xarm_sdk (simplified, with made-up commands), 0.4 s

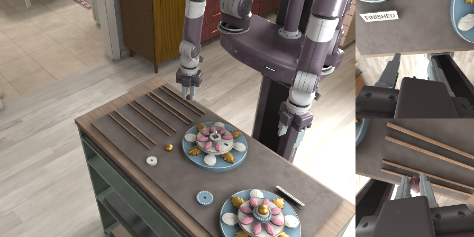R 323 -174 946, 0 -1 -100, 49 -87 0, 21. L 316 284 1034, 0 0 -100, -27 -96 0, 54. Base. Camera 1132 648 1834, -51 -56 -66, -74 67 0
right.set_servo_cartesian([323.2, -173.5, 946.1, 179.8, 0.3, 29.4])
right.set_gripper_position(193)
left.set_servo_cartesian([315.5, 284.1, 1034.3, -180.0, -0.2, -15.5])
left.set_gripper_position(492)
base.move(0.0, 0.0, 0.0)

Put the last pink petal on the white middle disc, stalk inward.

right.set_servo_cartesian([342.5, -103.6, 970.2, 180.0, 0.5, 46.6])
right.set_gripper_position(150)
left.set_servo_cartesian([316.2, 284.6, 1033.9, -180.1, -0.2, -15.5])
base.move(-0.2, 0.1, 0.0)
